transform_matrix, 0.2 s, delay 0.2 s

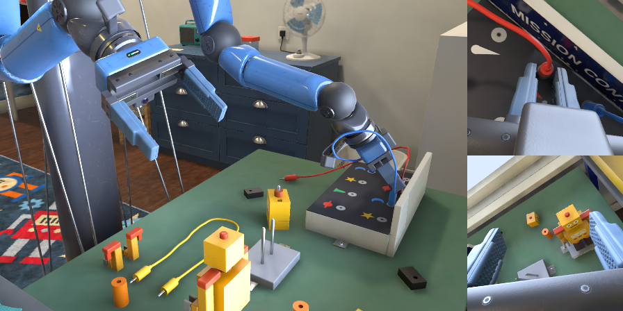R 456 -241 291, 82 -6 -58, -25 -93 -26, 94. L 617 241 67, 54 32 -78, 51 -86 0, 21. Base. Camera 768 -595 444, -52 77 -38, 83 56 0
right matrix: 0.522 -0.248 0.816 0.456 -0.356 -0.933 -0.056 -0.241 0.775 -0.261 -0.575 0.291; gripper: 0.094
left matrix: 0.672 0.510 0.537 0.617 0.400 -0.860 0.316 0.241 0.623 0.002 -0.782 0.067; gripper: 0.021
base: 0.000 0.000 0.000

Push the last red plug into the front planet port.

right matrix: 0.522 -0.248 0.816 0.456 -0.356 -0.933 -0.056 -0.241 0.775 -0.261 -0.575 0.292
left matrix: 0.674 0.508 0.536 0.605 0.401 -0.861 0.313 0.234 0.621 0.004 -0.784 0.089; gripper: 0.030
